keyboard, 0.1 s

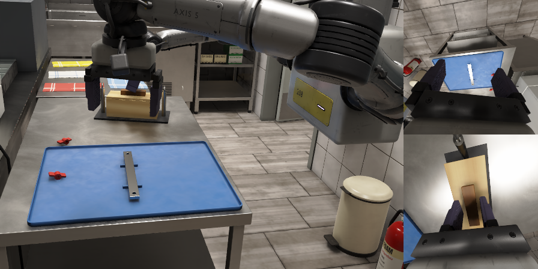R -228 445 1489, -33 94 0, 0 0 100, 36. L -118 236 681, -1 100 2, -100 -1 8, 94. Base. Camera 1415, 2 39 92, 100 -6 0

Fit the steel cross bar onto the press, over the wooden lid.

R> r16
